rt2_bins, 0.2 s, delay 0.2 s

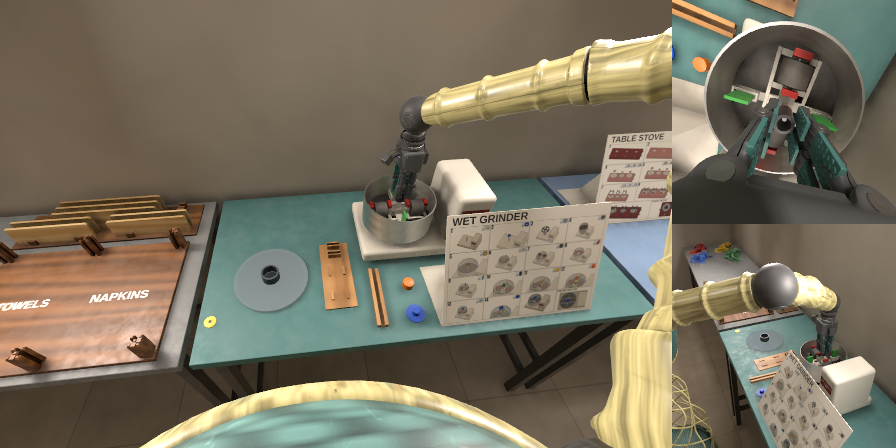R 792 -282 1042, 0 1 -100, 100 2 0, 23. Base. Camera 130 -10 1616, 69 -8 -72, -12 -99 0

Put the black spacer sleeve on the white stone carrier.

0 128 128 120 128 128 128 214 128 128 128
